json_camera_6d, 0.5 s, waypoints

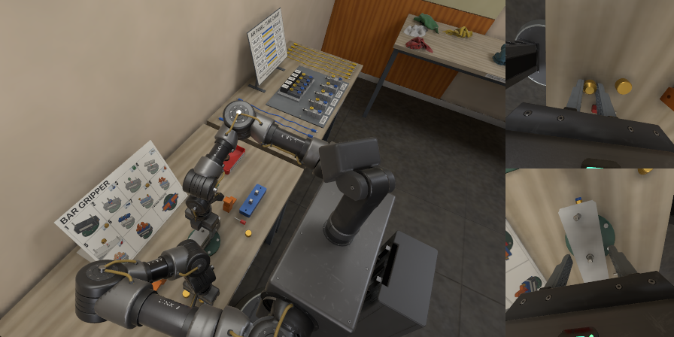R -184 228 1081, -9 64 76, 88 42 -25, 68. L -173 445 1004, -9 64 76, -88 -42 25, 23. Base. Camera 1886, 9 -64 -76
{"right": {"position": [-0.184, 0.228, 1.081], "rotation": [0.475, -0.647, 0.596, 0.875, 0.417, -0.245], "gripper": 0.068}, "left": {"position": [-0.173, 0.445, 1.004], "rotation": [-0.475, 0.646, -0.598, -0.876, -0.416, 0.246], "gripper": 0.023}, "base": [0.000, 0.000, 0.000]}

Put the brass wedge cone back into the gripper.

{"right": {"position": [-0.131, 0.162, 1.078], "rotation": [0.475, -0.647, 0.596, 0.875, 0.416, -0.245], "gripper": 0.068}, "left": {"position": [-0.171, 0.360, 0.984], "rotation": [-0.612, 0.572, -0.546, -0.786, -0.518, 0.339], "gripper": 0.013}, "base": [0.000, 0.000, 0.000]}
